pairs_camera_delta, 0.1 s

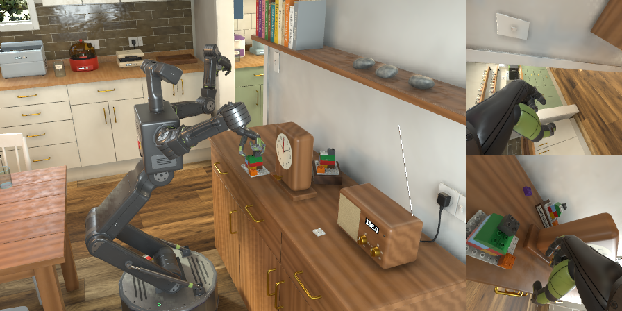R 88 0 1874, 10 100 -2, 99 -10 8, 36, tips 16 11 115, 15 82 115, 6 43 74, -10 40 66, -21 39 60. L -66 -472 2459, -25 49 83, -91 18 -38, 26, tips 15 -18 124, 15 -75 126, 7 -43 74, -10 -40 66, -22 -39 59. Base. Camera 888, -2 -91 -41

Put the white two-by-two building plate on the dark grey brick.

R: position x=+12 y=+33 z=-55 rotation rx=+4.1 ry=+7.5 rz=+2.7 grip=-6 thumb thumb_x=-1 thumb_y=+2 thumb_z=-1 index index_x=+0 index_y=-1 index_z=+0 middle middle_x=+0 middle_y=+0 middle_z=+0 ring ring_x=+0 ring_y=-1 ring_z=-1 little little_x=+0 little_y=+0 little_z=-1 | L: position x=+0 y=+0 z=+0 rotation rx=+0.0 ry=+0.0 rz=-0.1 grip=-1 thumb thumb_x=+0 thumb_y=+0 thumb_z=+0 index index_x=+0 index_y=+0 index_z=+0 middle middle_x=+0 middle_y=+0 middle_z=+0 ring ring_x=+0 ring_y=+0 ring_z=+0 little little_x=+0 little_y=+0 little_z=+0 | base forward=+0 left=+0 turn_left=+0.0
